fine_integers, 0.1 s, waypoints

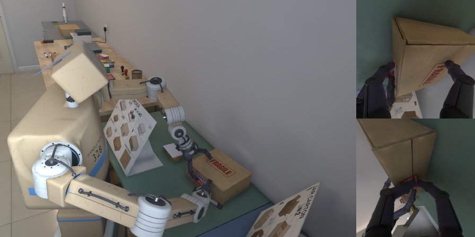R 532 -35 866, 29 82 -50, -50 -31 -81, 0, tips 0 -6 143, 0 9 146. L 533 62 889, 54 -7 -84, 60 73 33, 109, tips 0 72 144, 0 -54 148. Base. Camera 302 -856 1684, 10 86 -50, 100 -8 5
53176,-3533,86571,-19576,7328,239,0,0,-617,14266,0,933,14553,53283,6213,88922,9737,23923,1954,10949,0,7214,14351,0,-5394,14755,0,0,0

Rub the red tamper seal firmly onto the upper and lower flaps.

53314,-3397,86619,-19535,7239,137,745,0,-1716,14666,0,781,14453,53078,6248,88149,9603,24183,1505,9526,0,5624,14746,0,-4827,14807,2,8,2
